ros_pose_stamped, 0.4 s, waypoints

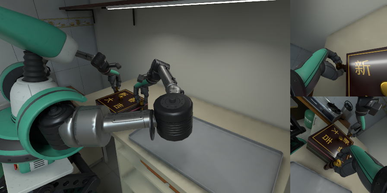R 467 -81 122, -1 0 -100, -7 100 0, 19, tips 14 30 124, 24 64 125, 6 63 125, -10 40 59, -21 40 54. L 476 161 120, 0 0 -100, -90 -43 1, 18, tips 16 -30 124, 24 -63 125, 6 -64 125, -10 -40 60, -21 -39 54. Base. Camera -15 -643 529, 60 66 -46, 73 -68 -3
right_pose: {position: {x: 0.4671, y: -0.0812, z: 0.1222}, orientation: {x: 0.036, y: -0.999, z: 0.002, w: 0.003}}
right_gripper: {position: 0.0187}
right_thumb: {thumb_x: 0.0141, thumb_y: 0.0298, thumb_z: 0.1238}
right_index: {index_x: 0.0236, index_y: 0.0636, index_z: 0.1252}
right_middle: {middle_x: 0.0057, middle_y: 0.0635, middle_z: 0.1250}
right_ring: {ring_x: -0.0098, ring_y: 0.0399, ring_z: 0.0594}
right_little: {little_x: -0.0211, little_y: 0.0396, little_z: 0.0536}
left_pose: {position: {x: 0.4756, y: 0.1606, z: 0.1202}, orientation: {x: 0.845, y: -0.535, z: -0.001, w: 0.002}}
left_gripper: {position: 0.0183}
left_thumb: {thumb_x: 0.0163, thumb_y: -0.0301, thumb_z: 0.1242}
left_index: {index_x: 0.0236, index_y: -0.0627, index_z: 0.1251}
left_middle: {middle_x: 0.0059, middle_y: -0.0641, middle_z: 0.1253}
left_ring: {ring_x: -0.0097, ring_y: -0.0402, ring_z: 0.0595}
left_little: {little_x: -0.0210, little_y: -0.0395, little_z: 0.0543}
base: {forward: 0.0000, left: 0.0000, turn_left: 0.000}

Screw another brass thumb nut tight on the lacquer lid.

right_pose: {position: {x: 0.4649, y: -0.0793, z: 0.1228}, orientation: {x: -0.356, y: -0.934, z: 0.002, w: 0.004}}
right_gripper: {position: 0.0034}
right_thumb: {thumb_x: 0.0185, thumb_y: 0.0548, thumb_z: 0.1147}
right_index: {index_x: 0.0218, index_y: 0.0515, index_z: 0.1214}
right_middle: {middle_x: 0.0057, middle_y: 0.0516, middle_z: 0.1198}
right_ring: {ring_x: -0.0098, ring_y: 0.0405, ring_z: 0.0576}
right_little: {little_x: -0.0210, little_y: 0.0401, little_z: 0.0523}
left_pose: {position: {x: 0.4757, y: 0.1627, z: 0.1209}, orientation: {x: 0.571, y: -0.821, z: 0.002, w: 0.001}}
left_gripper: {position: 0.0033}
left_thumb: {thumb_x: 0.0159, thumb_y: -0.0560, thumb_z: 0.1142}
left_index: {index_x: 0.0215, index_y: -0.0505, index_z: 0.1211}
left_middle: {middle_x: 0.0055, middle_y: -0.0509, middle_z: 0.1203}
left_ring: {ring_x: -0.0102, ring_y: -0.0416, ring_z: 0.0568}
left_little: {little_x: -0.0211, little_y: -0.0406, little_z: 0.0517}
base: {forward: 0.0001, left: 0.0001, turn_left: 0.000}
